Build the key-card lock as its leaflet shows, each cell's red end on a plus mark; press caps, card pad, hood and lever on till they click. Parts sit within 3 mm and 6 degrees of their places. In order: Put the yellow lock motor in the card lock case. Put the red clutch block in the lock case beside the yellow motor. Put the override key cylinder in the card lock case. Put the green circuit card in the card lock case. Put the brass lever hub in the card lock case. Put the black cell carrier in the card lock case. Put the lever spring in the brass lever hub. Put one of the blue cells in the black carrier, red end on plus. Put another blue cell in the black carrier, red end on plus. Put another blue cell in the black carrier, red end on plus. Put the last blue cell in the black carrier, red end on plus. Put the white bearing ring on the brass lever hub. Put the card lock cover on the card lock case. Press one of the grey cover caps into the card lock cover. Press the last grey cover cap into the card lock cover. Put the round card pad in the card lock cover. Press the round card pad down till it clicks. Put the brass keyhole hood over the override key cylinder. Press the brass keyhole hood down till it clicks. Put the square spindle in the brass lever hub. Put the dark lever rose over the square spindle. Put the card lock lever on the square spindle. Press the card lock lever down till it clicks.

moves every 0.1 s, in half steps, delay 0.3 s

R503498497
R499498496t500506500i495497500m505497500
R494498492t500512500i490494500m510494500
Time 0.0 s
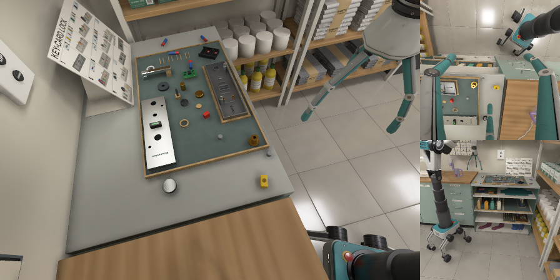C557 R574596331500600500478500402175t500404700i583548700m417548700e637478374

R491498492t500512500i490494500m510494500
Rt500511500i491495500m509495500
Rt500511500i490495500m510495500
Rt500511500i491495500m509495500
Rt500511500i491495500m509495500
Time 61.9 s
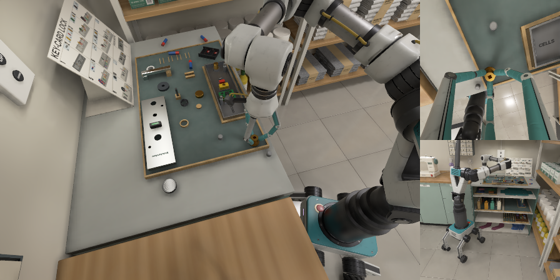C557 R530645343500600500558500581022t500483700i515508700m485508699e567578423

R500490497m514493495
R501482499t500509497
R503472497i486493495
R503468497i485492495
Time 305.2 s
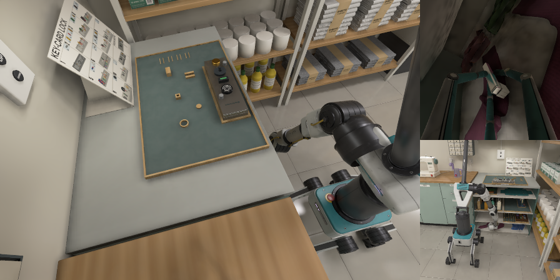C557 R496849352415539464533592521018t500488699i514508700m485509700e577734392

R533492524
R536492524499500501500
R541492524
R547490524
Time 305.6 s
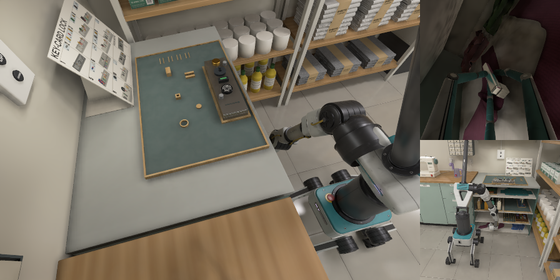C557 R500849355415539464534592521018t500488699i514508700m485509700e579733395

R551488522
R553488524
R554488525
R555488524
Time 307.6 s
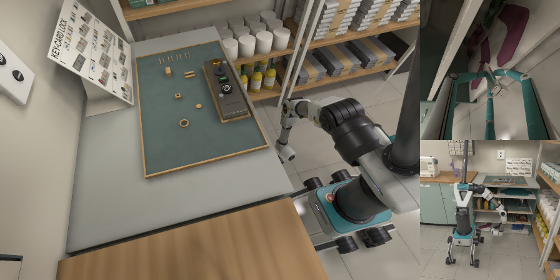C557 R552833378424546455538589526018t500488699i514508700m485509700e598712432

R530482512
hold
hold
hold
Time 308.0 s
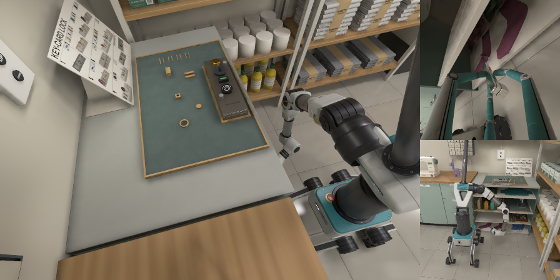C557 R563827383430550449540587530018t500488699i514508700m485509700e598705438

hold
hold
R499498499
hold
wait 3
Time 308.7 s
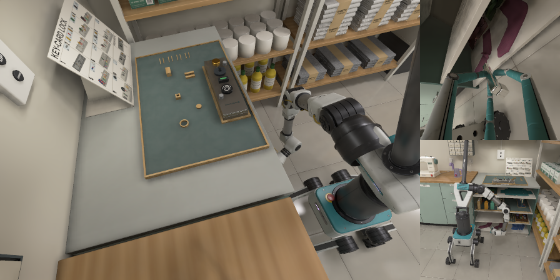C557 R564826383431550448540587529018t500488699i514508700m485509700e598704439

R499494499
R499488499e500492500
R496478499e504484501
R497470500e508474500
R497462500501500501500e513468501
R499456499e514462503
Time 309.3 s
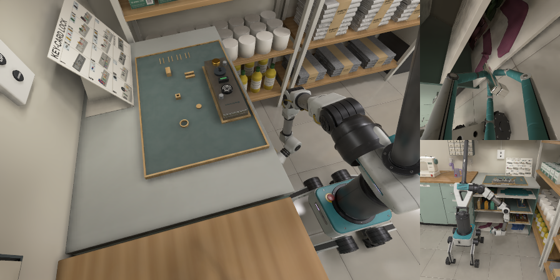C557 R564826383431550448540587529018t500488699i514508700m485509700e598704439

R499450499e514456506
R497442500e513450507
R500434500499500501500e514442508
R499436499e516444507
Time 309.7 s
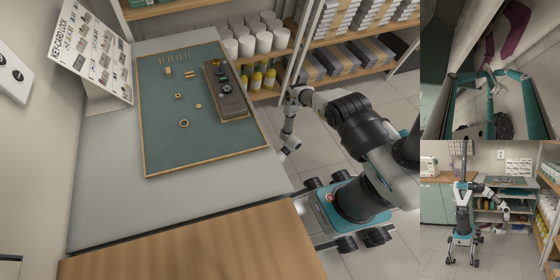C557 R563820383430549448539587530018t500488699i514508700m485509700e600697440

R500442500e516448504
R500446500e514450503
R500444500e514448503
R501444499e516448504
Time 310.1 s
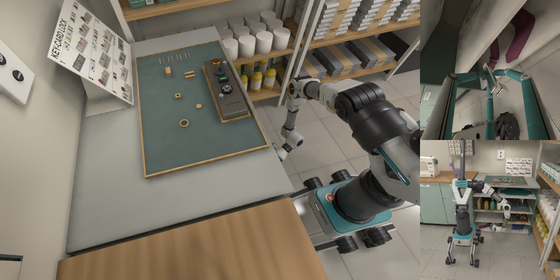C557 R562809383430549448539587529018t500488699i514508700m485509700e603687441

R501444499e516450504
R501448499e514454503
R500450500e513456501
R503452500e513456498
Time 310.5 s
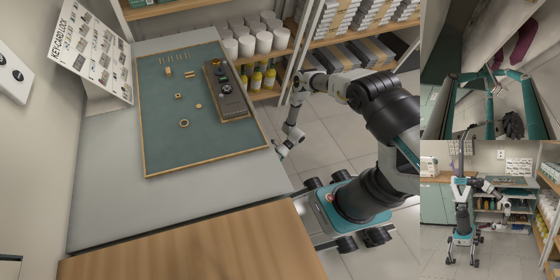C557 R562800383430549448539587529018t500488699i514508700m485509700e605678442

R501448499e514452500
R501444499e513450501
R501446499e513450501
R503448500e513452501
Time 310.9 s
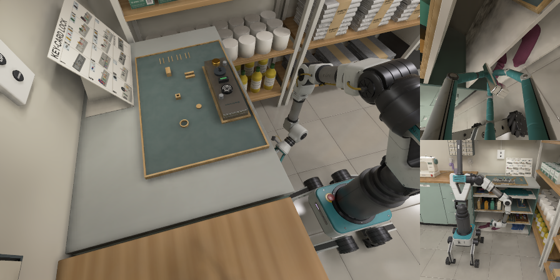C557 R562791383430548448539587529018t500488699i514508700m485509700e608669443

R503450500e513454501
R501450501e510454501
R500450500e510454501
R503448500e510452501
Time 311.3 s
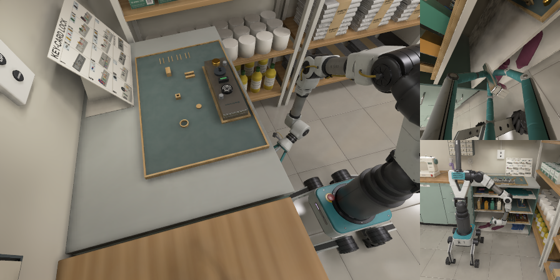C557 R562782383430549448539587529018t500488699i514508700m485509700e611660443

R503448500e511452500
R503446500e510450501
R501448499e510452501
R503452497e508456500
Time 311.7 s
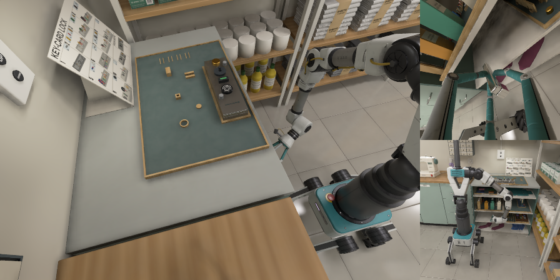C557 R562773383430549448539587529018t500488699i514508700m485509700e613651444

R503454500501500499500e508458500
R503454500e508456500
R503450500e508452500
R504446499e508452500
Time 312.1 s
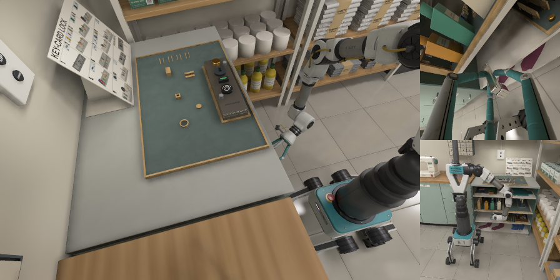C557 R562765383430549448539587529018t500488699i514508700m485509700e615643444

R503446500e508450500
R503446500e507452499
R503446500e506450500
R504448499e506452500
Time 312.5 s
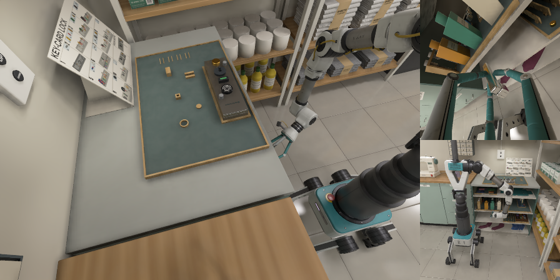C557 R563756383430549448539587530018t500488699i514508700m485509700e617634445

R504450499e506454500
R503454500e506456497
R503450500e504454499
R503448500e506452500
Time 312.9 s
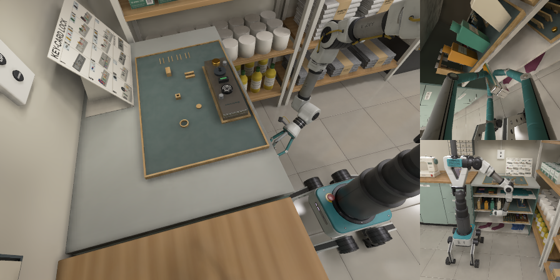C557 R563747383430549448539587530018t500488699i514508700m485509700e618625445

R503450500e506452500
R501452499e504454499
R501452499500500500500e503456497
R501456499e503458494
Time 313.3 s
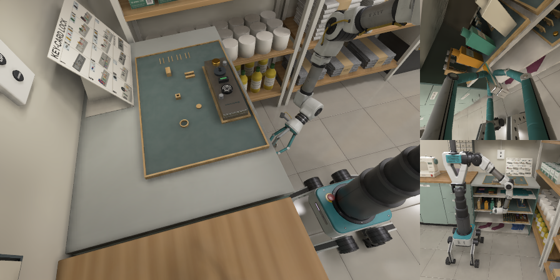C557 R563739383430549448540587530018t500488699i514508700m485509700e619616445

R503462500e503462491
R503470497e501472493
R503476497e503480497
Re501488499
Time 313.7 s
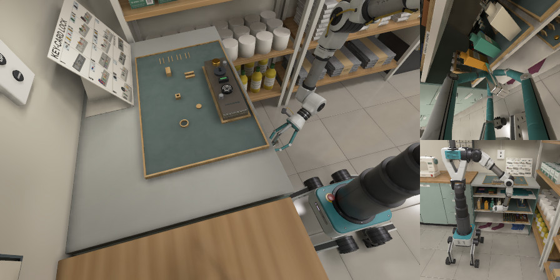C557 R563731384430550448540587530018t500488699i514508700m485509700e620608444

hold
hold
hold
R501476501501502499500
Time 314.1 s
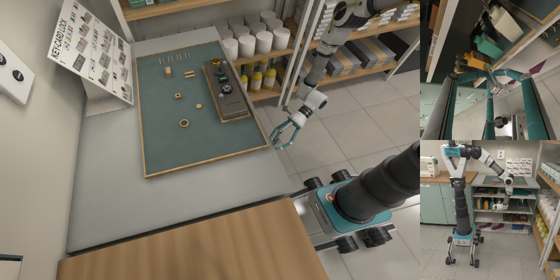C557 R564727383430550448540587530018t500488699i514508700m485509700e621604444

R499452504
R497422509503504497500
R496404507
R494390509500504497500
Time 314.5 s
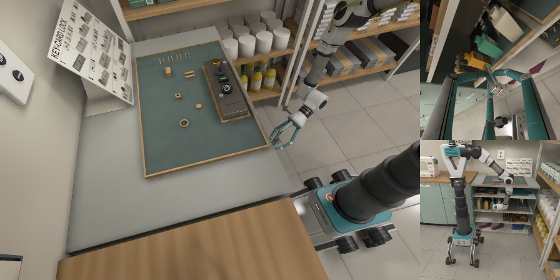C557 R564726383430550448540587530018t500488699i514508700m485509700e621604444

R497388509500504497500
R496386507501504499500
R496386507501504499500
R496386504501504499500
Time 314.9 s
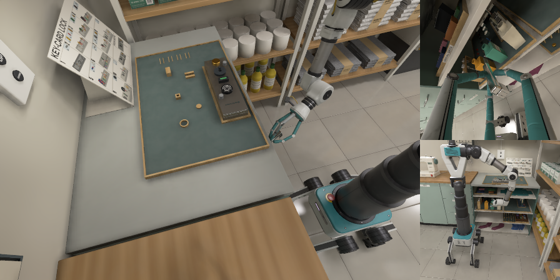C557 R563711385430552451543585530018t500488699i514508700m485509700e621590453

R496386501500504500500
R494386497500504500500
R496386496499506501500
R497388492
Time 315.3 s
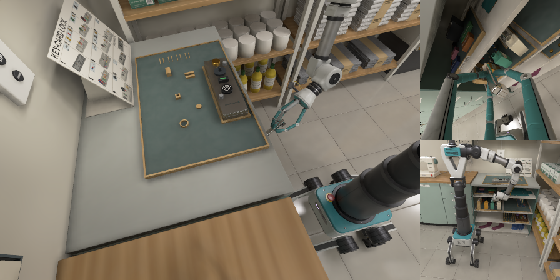C557 R562691387430554454545584530018t500488699i514508700m485509700e620572461

R497388489499504501500
R496388487500504503500
R497388486500504503500
R497390486499504501500
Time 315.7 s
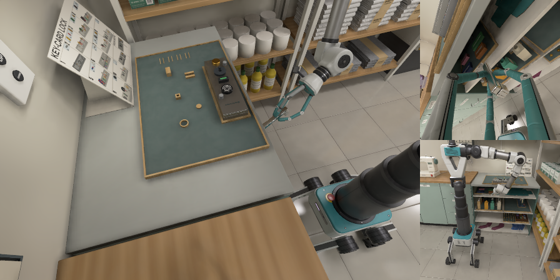C557 R561671387429555456547584529018t500488699i514508700m485509700e618555464

R494390483499504501500
R483394478499506504500
R469404469499506504500
R447424459500506506500
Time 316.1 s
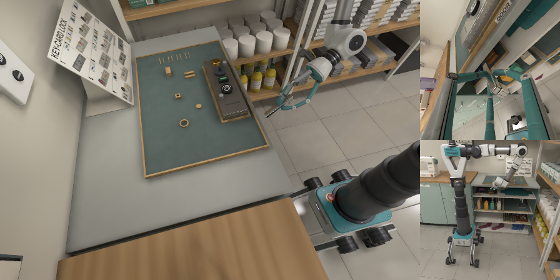C557 R560652385428555458547584528018t500488699i514508700m485509700e615537463

R429446450500508506500
R416468443500508506500
R412482441500508506500
R408492443501508507500
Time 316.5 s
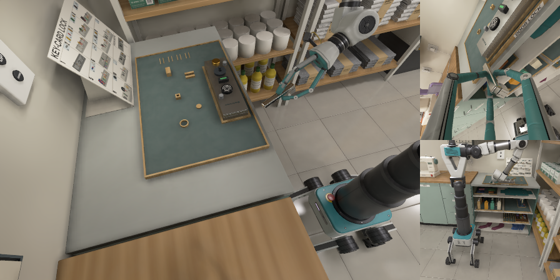C557 R554635381425553460547584526018t500488699i514508700m485509700e615524461

R408496443501508507500
R408498443501508507500
R408498443500508506500
R409498441500508506500
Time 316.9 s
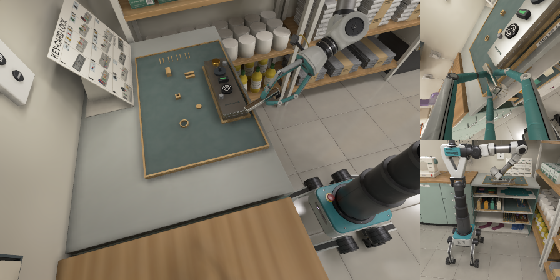C557 R538631371422551464545586524018t500488699i514508700m485509700e614537463

R408498440501508507500e476638459
R408500440501508507500e464624448
R409500441501508507500e456608440
R412500444501508507500e453592437
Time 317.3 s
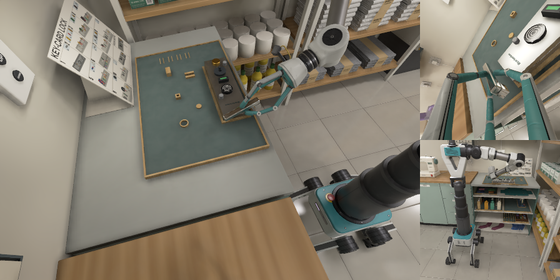C557 R521631362419549468544587522018t500488699i514508700m485509700e614564461

R416502446501508507500
R425510451500506506500
R436522460500504506500
R459532473
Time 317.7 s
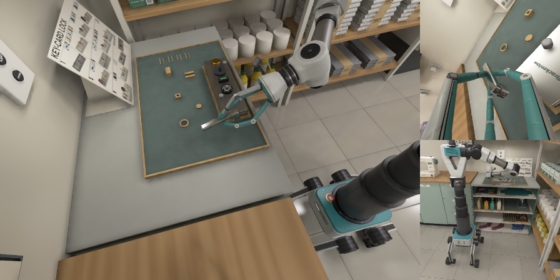C557 R504631352416546472541589521018t500488699i514508700m485509700e606585450

R480536486500502503500
R496526496
hold
hold
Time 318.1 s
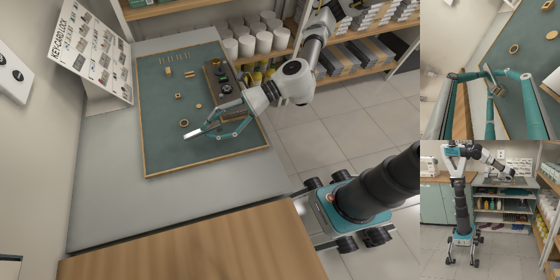C557 R491635344413543475539590520018t500488699i514508700m485509700e599597439

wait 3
R504496499
R506494497
hold
hold
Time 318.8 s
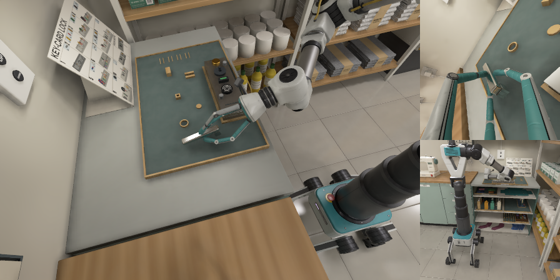C557 R490639344413543475539590519018t500488699i514508700m485509700e600599438

hold
R494504494
R484512490501500501500
R480520489
R483522489
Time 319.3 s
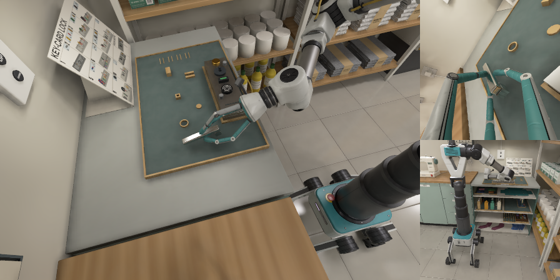C557 R490638344413543475539590519018t500488699i514508700m485509700e600599438

R491522492
R497520494
R501516499
R503510500t500504499i495496498m507496498
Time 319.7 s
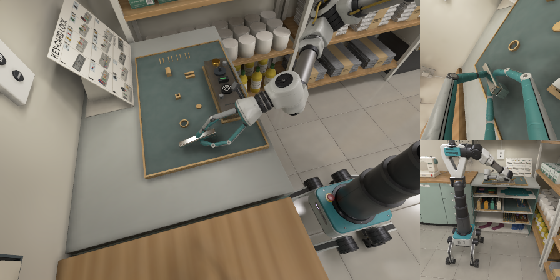C557 R487642343413543476539590520018t500488699i514508700m485509700e599601435

R503504500t500501499i498499499m502499499
Rt500499500i501500500m499500500
Rt500498500i501501500m499500500
Rt500498500i501501500m499500500
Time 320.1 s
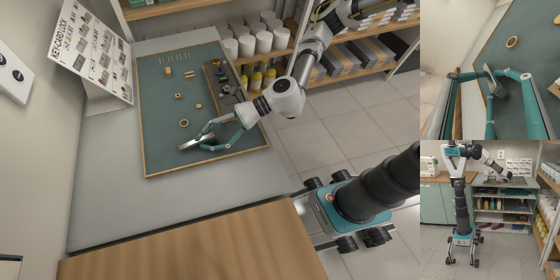C557 R486645342413543476539590520018t500488699i514508700m485509700e599603434

Rt500497500i502502500m498501500
Rt500496500i503502500m497502500
Rt500496501i502501500m498501500
hold
Rt500498500m501499499
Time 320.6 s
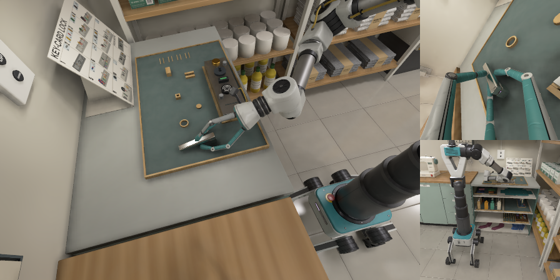C557 R486646342413543476539590520022t500485699i516509700m484510700e599603434

Rt500497500i501501500m499500499
R501494499t500495500i503502500m497501500
R501492499t500497500i502501500m498501500
Rt500497500i503502500m497502500
Rt500498500i502501500
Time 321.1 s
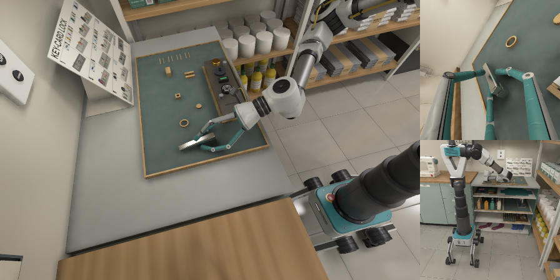C557 R486646342413543476539590520029t500480699i518510700m482510699e599603434

hold
hold
R503490497
R503482497
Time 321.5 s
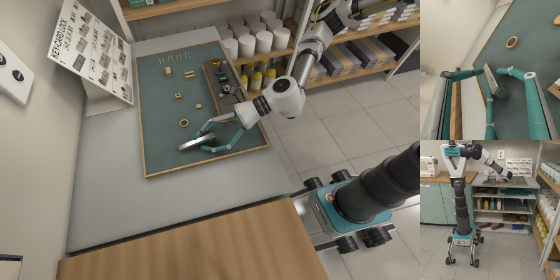C557 R486645342413543476539590520038t500475700i522513700m478513700e599603434

R501476499
R503470500
R504458499
R503442497
R501434499
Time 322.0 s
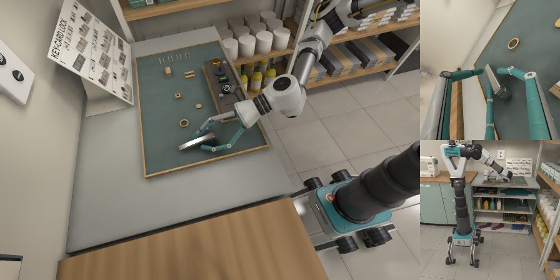C557 R486643342413543476539590520039t500475700i522513700m478513700e598602434

R501432499
R503436500501500501500
R501444499
R503464497
